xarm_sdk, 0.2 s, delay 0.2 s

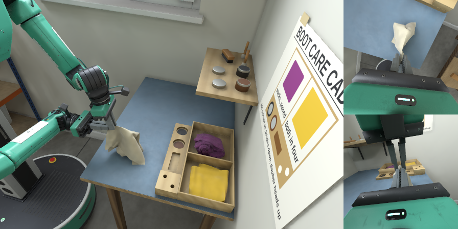R 517 51 150, 100 5 9, 5 -100 1, 3. L 542 53 164, 19 4 -98, 15 -99 -1, 11. Base. Camera 860 -443 731, -13 74 -66, 97 24 7
right.set_servo_cartesian([516.7, 51.0, 150.4, 8.7, -85.0, 174.0])
right.set_gripper_position(19)
left.set_servo_cartesian([541.9, 53.5, 163.5, -179.6, -11.0, 8.8])
left.set_gripper_position(83)
base.move(0.0, 0.0, 0.0)

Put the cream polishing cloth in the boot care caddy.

right.set_servo_cartesian([516.7, 51.1, 150.4, 7.1, -84.9, 175.6])
right.set_gripper_position(0)
left.set_servo_cartesian([544.4, 54.5, 169.8, -179.7, -11.0, 8.8])
left.set_gripper_position(172)
base.move(-0.2, 0.0, 0.0)
